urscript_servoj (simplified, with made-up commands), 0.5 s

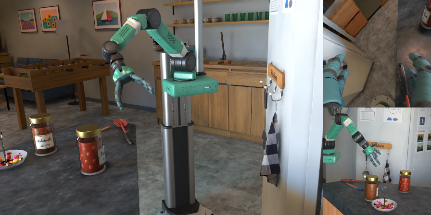R joints 54 45 78 53 58 18, 560 -399 192, 65 26 -72, -5 -92 -38, 126, tips 19 -73 147, 18 72 147, -18 71 147, -18 -71 147. Torso joints 895. Camera 1779 -641 484, -93 27 -26, 29 96 -5
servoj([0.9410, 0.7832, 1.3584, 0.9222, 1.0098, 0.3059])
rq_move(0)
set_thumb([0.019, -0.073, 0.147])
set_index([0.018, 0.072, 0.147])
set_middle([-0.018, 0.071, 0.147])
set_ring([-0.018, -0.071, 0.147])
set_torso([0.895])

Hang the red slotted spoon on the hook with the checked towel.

servoj([0.8860, 0.8394, 1.2452, 0.6143, 0.9998, 0.5020])
rq_move(74)
set_thumb([0.019, -0.055, 0.147])
set_index([0.018, 0.049, 0.147])
set_middle([-0.018, 0.049, 0.147])
set_ring([-0.018, -0.049, 0.147])
